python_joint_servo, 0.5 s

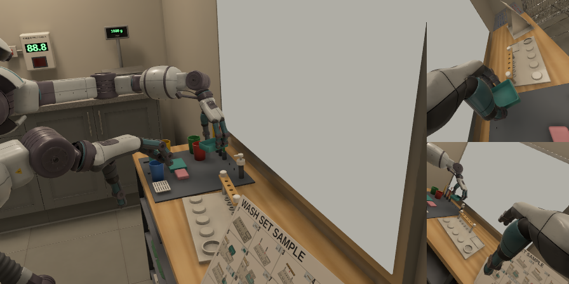R joints 117 102 -83 132 99 -30 -4, 568 -373 349, 39 25 -88, 75 46 47, 119, tips 21 -14 152, 30 130 154, 6 130 155. L joints 106 49 -76 82 102 -63 -36, 836 238 190, 0 1 -100, -45 89 0, 65, tips 22 -16 153, 34 -100 155, 9 -101 154. Torso joints 435. Base. Camera 613 -1239 762, 14 92 -36, 98 -17 -5
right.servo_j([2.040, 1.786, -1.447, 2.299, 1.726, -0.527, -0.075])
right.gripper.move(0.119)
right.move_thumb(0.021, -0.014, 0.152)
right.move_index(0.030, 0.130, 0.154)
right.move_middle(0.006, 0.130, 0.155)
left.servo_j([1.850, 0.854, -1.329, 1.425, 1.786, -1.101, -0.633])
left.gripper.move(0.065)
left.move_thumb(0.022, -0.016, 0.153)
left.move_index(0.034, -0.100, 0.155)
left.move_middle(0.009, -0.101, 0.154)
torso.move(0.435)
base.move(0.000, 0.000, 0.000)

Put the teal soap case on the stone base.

right.servo_j([2.041, 1.787, -1.446, 2.300, 1.727, -0.526, -0.076])
left.servo_j([1.915, 0.743, -1.437, 1.569, 1.454, -0.964, 0.021])
left.gripper.move(0.050)
left.move_thumb(0.023, -0.033, 0.151)
left.move_index(0.032, -0.091, 0.154)
left.move_middle(0.009, -0.093, 0.152)
